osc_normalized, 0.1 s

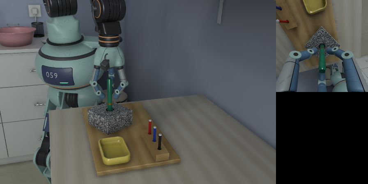R 371 334 119, 0 0 -100, -35 -94 0, 30, tips 0 -23 146, 20 12 146, -20 11 146. Base. Camera 1126 563 446, -91 -17 -38, -19 98 2

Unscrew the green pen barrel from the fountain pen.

[0.000, 0.000, 0.000, 0.000, 0.000, 0.014, 0.67, 0.000, 0.023, 0.001, -0.023, -0.012, 0.000, 0.022, -0.011, -0.001, 0.000, 0.000, 0.000]
